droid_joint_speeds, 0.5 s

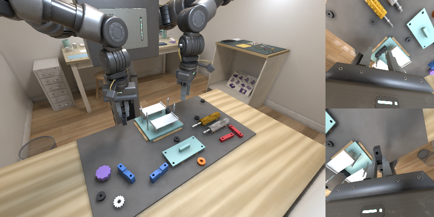R joints 109 18 -115 125 -65 4 32, 414 -138 136, 0 -1 -100, -30 -95 1, 15. L joints 115 16 -121 120 -58 10 43, 444 134 156, 0 0 -100, 55 -84 0, 40. Torso joints 769. Base. Camera 880 -238 497, -69 41 -59, 50 87 1

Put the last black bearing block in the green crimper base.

[0.05, -0.39, 0.17, -0.26, -0.02, 0.19, -0.39, 1.00, -0.19, 0.22, -0.07, -0.28, -0.06, -0.08, 0.71, 0.63, 0.000, 0.000, 0.000, 0.000]
